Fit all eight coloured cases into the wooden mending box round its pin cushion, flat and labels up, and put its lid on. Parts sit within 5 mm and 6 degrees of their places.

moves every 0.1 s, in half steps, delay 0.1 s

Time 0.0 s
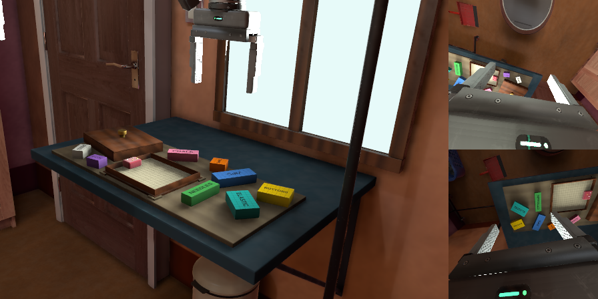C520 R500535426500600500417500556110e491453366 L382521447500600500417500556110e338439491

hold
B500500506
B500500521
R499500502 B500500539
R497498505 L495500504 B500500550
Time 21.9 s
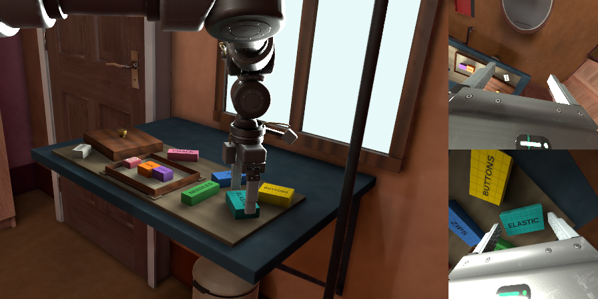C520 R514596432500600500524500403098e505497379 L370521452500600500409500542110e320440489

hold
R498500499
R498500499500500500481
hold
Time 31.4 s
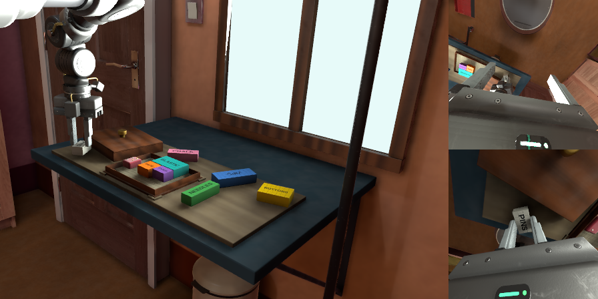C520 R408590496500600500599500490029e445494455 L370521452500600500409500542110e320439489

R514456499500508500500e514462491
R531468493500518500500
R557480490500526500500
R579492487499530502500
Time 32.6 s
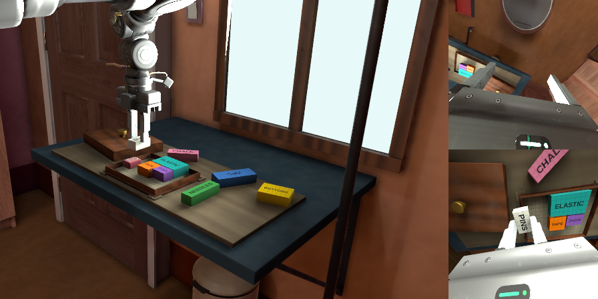C520 R451585489499600500580501440029e473491437 L370521452500600500409500542110e320440489

R517508498
R505506498500504500500
hold
hold
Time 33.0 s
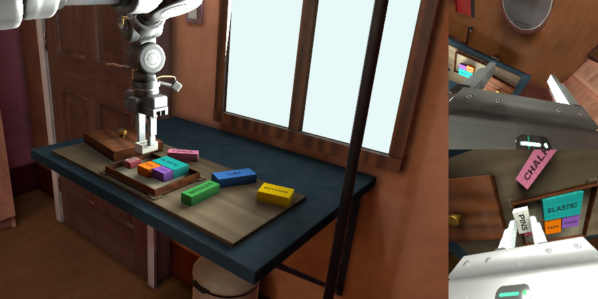C520 R453586488499600500577500436029e474492436 L370521452500600500409500542110e320440489

hold
R499502502
R499506502501500498500
R500512500
R501516498
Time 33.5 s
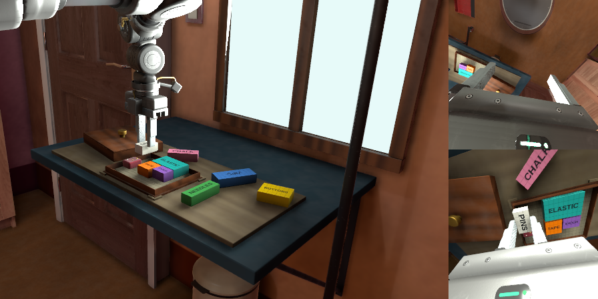C520 R453587488500600500577500436029e474493436 L370521452500600500409500542110e320440489

R501520498
R498522499
R498520499
R500516500
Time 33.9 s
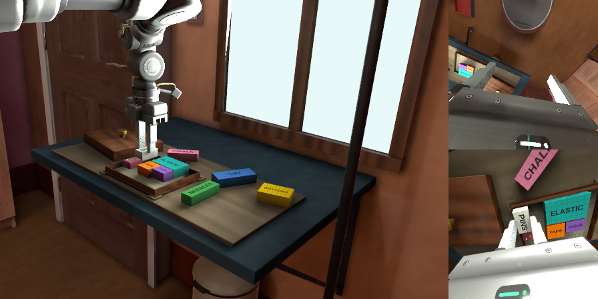C520 R453592488500600500577500436029e474496437 L370521452500600500409500542110e320440489

R500512500
R500510500500500500507
hold
hold
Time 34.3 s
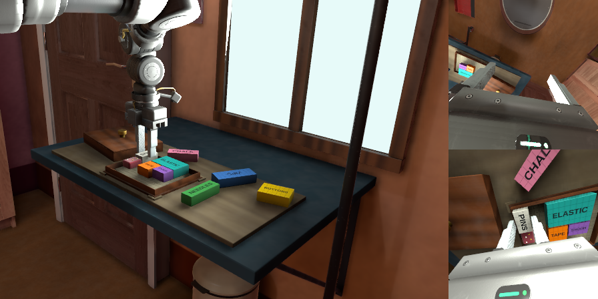C520 R453594488500600500577500436036e474497437 L370521452500600500409500542110e320440489

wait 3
R500486500
R500474500500498500540e501474498
R507462504500490500540
R515460506500480500540
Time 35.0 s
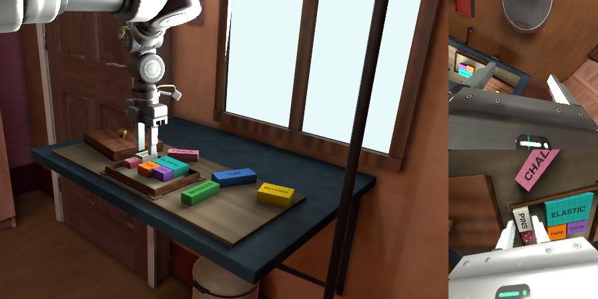C520 R453590488500600500578500437048e474493437 L370521452500600500409500542110e320440489

R527472512500472500540
R541488517500466500528
R550500522500464500500
R550500524500466500500
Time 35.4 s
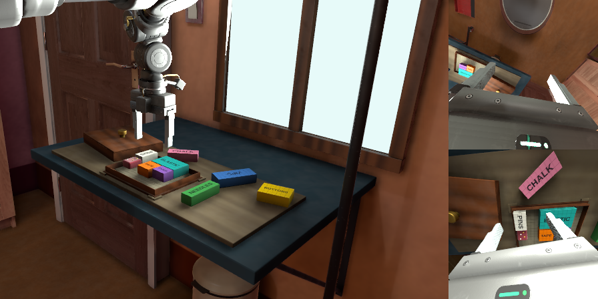C520 R460585491500600500589500454097e473490437 L370521452500600500409500542110e320440489

R550500524500466500500
R549500523500464500500
R548506521501464498500
R540512519501466498500
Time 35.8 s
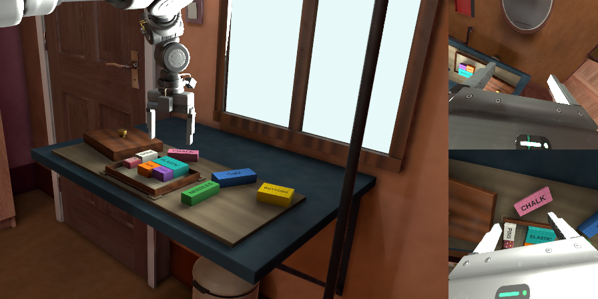C520 R471586496500600500598500478097e470491440 L370521452500600500409500542110e320440489

R529514513500472500500e490524511
R519512508500476500500
R508510502
R502504501
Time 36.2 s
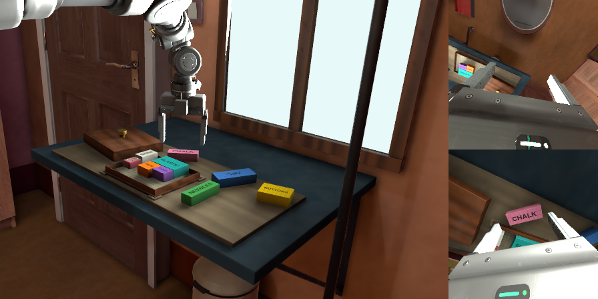C520 R476588498500600500600500498097e469494441 L370521452500600500409500542110e320440489

R500502500
hold
hold
R500508500
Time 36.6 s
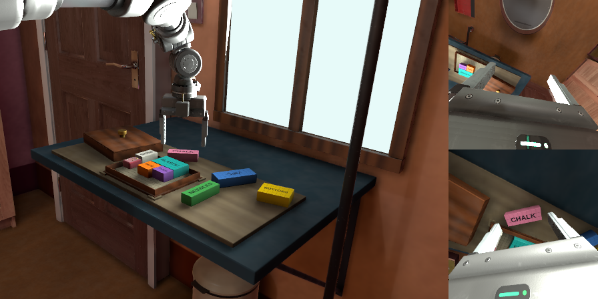C520 R476589498500600500600500498097e468495441 L370521452500600500409500542110e320440489

R500516500
R498522499500498500500
R500524500
R500520500
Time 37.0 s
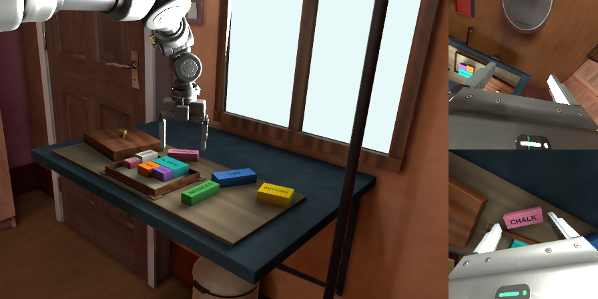C520 R476593498500600500600500499097e468497442 L370521452500600500409500542110e320440489

R500514500e500522500
hold
hold
R500500500
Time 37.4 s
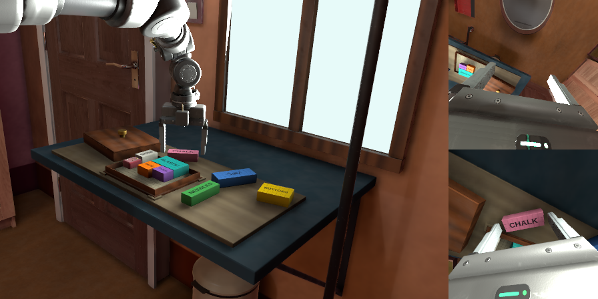C520 R476595498500600500600500499097e468500442 L370521452500600500409500542110e320439489

R500500500500500500481
hold
hold
hold
hold
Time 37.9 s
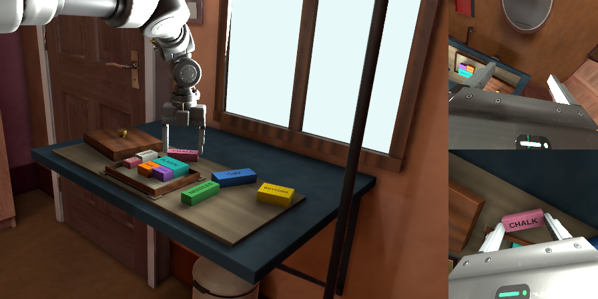C520 R476595498500600500600500499081e468500442 L370521452500600500409500542110e320439489

hold
R500488500
R500474500
R500458500
R499452497
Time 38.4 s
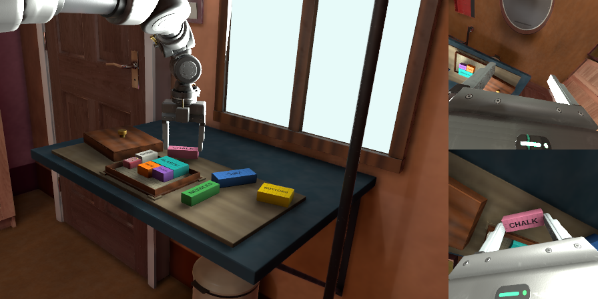C520 R476590499500600500600500499081e469497441 L370521452500600500409500542110e320439489

R499456488500490500500
R501466480500478500500
R503480463500468500500
R504492450500464500500
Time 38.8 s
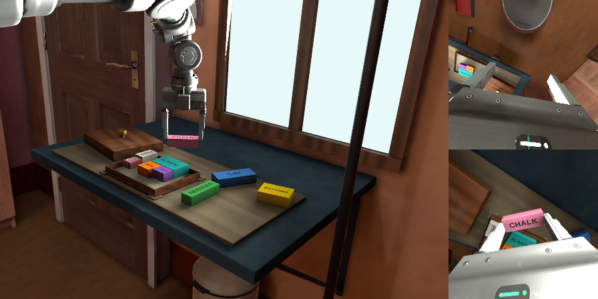C520 R476583495500600500599500512081e473490437 L370521452500600500409500542110e320439489

R506498437500460500500
R505500435499460502500
R504500432499460502500
R504500432500462500500
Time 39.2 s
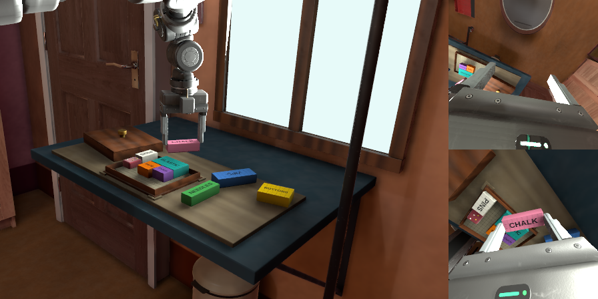C520 R477583481500600500592500540081e483486426 L370521452500600500409500542110e320439489

R504500432500462500500e541490444
R504500432499460502500e538496445
R505504439499460502500e532502451
R505508448500462500500
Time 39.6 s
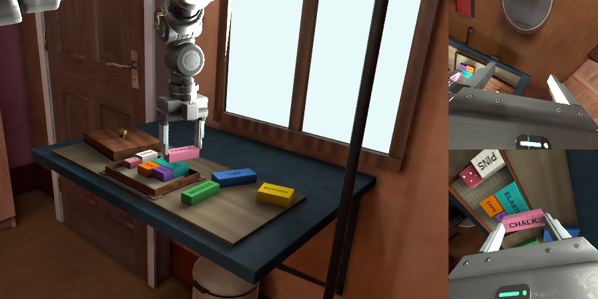C520 R478583468500600500577500564081e491485415 L370521452500600500409500542110e320440489

R503510463500468500500
R501510476498474499500
R501508489498486499500
R500506496
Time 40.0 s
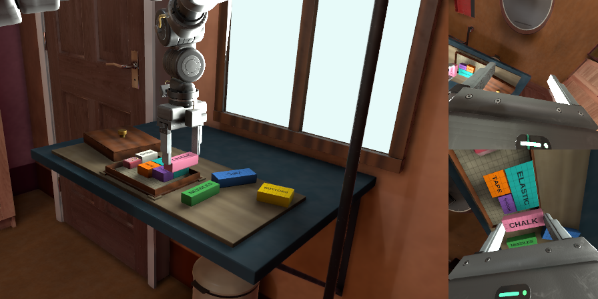C520 R479585462500600500564500577081e493485411 L370521452500600500409500542110e320440489

R500504500
hold
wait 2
R498502499
R498506499
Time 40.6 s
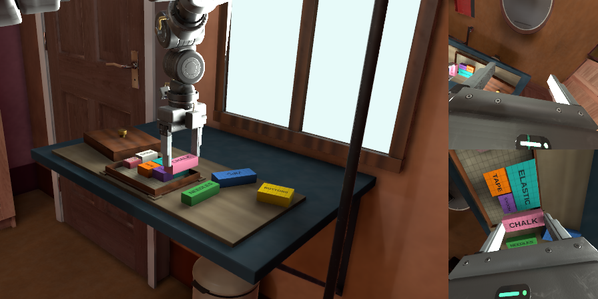C520 R479586462500600500564500577081e493486411 L370521452500600500409500542110e320440489

R500512500
R500516500
R500520500
R500520500
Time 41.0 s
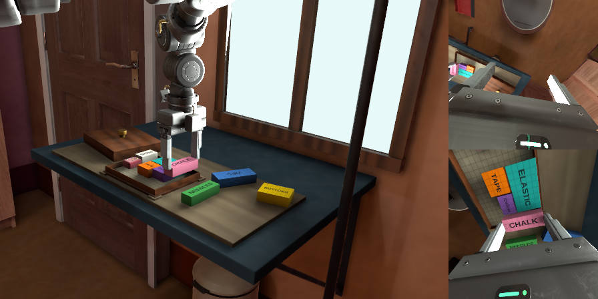C520 R479589462500600500564500577081e493488412 L370521452500600500409500542110e320440489

R500520500
R500516500
R500512500
R500508500502498501507
